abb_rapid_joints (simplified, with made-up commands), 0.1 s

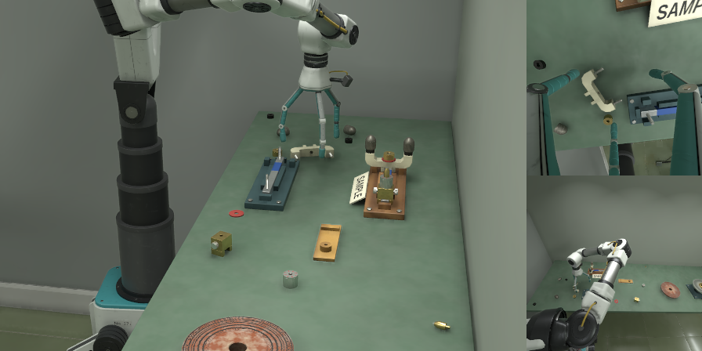R joints 110 32 -126 102 -78 62 18, 476 -92 58, 0 0 -100, -71 -70 0, 150, tips 0 -81 200, 70 41 200, -71 40 200. Torso joints 373. Base. Camera 481 -2004 795, -6 91 -40, 100 7 -1
MoveAbsJ [110.3,32.2,-126.5,102.2,-78.5,61.8,17.6], v10, fine, tool0;
g_MoveTo 149.6;
Set_thumb [0.0,-81.0,199.7];
Set_index [70.4,40.7,199.8];
Set_middle [-70.6,40.2,199.8];
Set_torso [373.2];
Set_base [0.0,0.0,0.0];

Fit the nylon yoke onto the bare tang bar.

MoveAbsJ [109.2,31.9,-126.2,101.7,-79.5,61.7,19.1], v60, fine, tool0;
g_MoveTo 150.0;
Set_thumb [0.0,-81.1,199.7];
Set_index [70.5,40.9,199.8];
Set_middle [-70.9,40.3,199.7];
Set_torso [372.1];
